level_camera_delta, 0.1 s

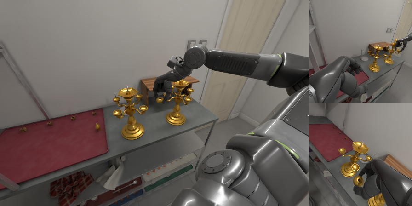R 30 271 438, -14 98 -16, -70 2 71, 18, tips 16 24 124, 16 68 125, 6 45 62, -10 42 56, -22 42 51. L -404 220 118, 65 71 26, 17 20 -97, 40, tips 15 -20 124, 21 -74 125, 4 -74 125, -12 -75 122, -27 -77 109. Base. Head -47 33. Camera 585, 1 56 83, 100 -1 0

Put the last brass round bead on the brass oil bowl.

R460485523501502500485t501511497i501489497m500499501r500500500l501499501 L500500500500500500501t500500500i500500500m500500500r500500500l500499500 B500500500
